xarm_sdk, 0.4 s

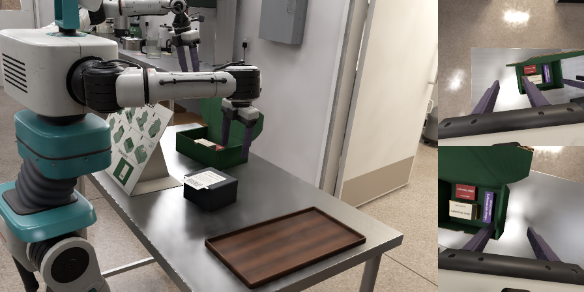R 569 -139 92, 9 16 -98, 1 -99 -16, 88. L 624 181 283, 23 -7 -97, 0 -100 8, 62. Base. Camera -368 -1053 573, 65 68 -34, 74 -67 7
right.set_servo_cartesian([569.4, -139.2, 92.0, -171.0, -5.1, 0.0])
right.set_gripper_position(582)
left.set_servo_cartesian([624.5, 180.6, 283.4, 175.5, -13.2, 0.9])
left.set_gripper_position(414)
base.move(0.0, 0.0, 0.0)

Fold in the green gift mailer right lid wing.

right.set_servo_cartesian([568.9, -138.8, 92.2, -171.0, -5.1, 0.0])
left.set_servo_cartesian([658.7, 107.3, 340.6, 178.1, -23.9, 0.7])
base.move(0.0, -0.1, 0.0)
